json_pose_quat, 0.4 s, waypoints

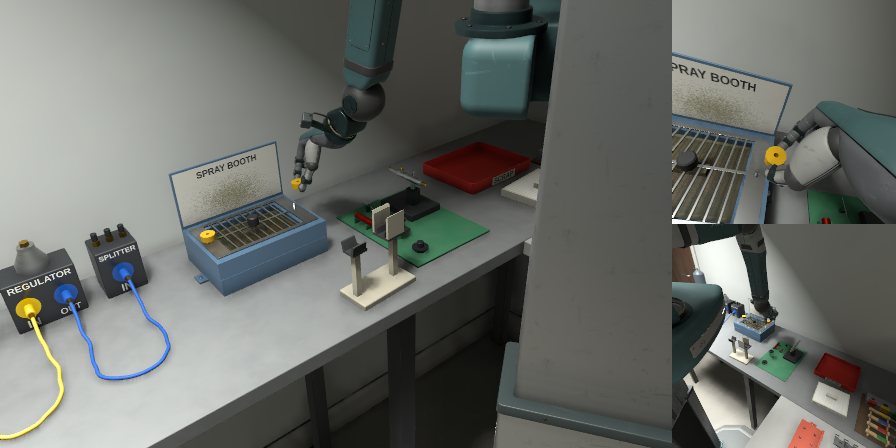R 253 566 125, -26 32 -91, 77 63 0, 13, tips 16 27 124, 16 64 126, 7 45 63. Camera -653 119 590, 80 33 -49, 35 -93 -7
{"arm": {"position": [0.253, 0.566, 0.125], "rotation": [0.191, -0.418, -0.883, -0.092], "gripper": 0.013, "thumb": [0.016, 0.027, 0.124], "index": [0.016, 0.064, 0.126], "middle": [0.007, 0.045, 0.063]}}

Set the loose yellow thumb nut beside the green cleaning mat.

{"arm": {"position": [0.304, 0.553, 0.070], "rotation": [0.206, -0.472, -0.849, -0.118], "gripper": 0.000, "thumb": [0.017, 0.036, 0.122], "index": [0.017, 0.053, 0.123]}}
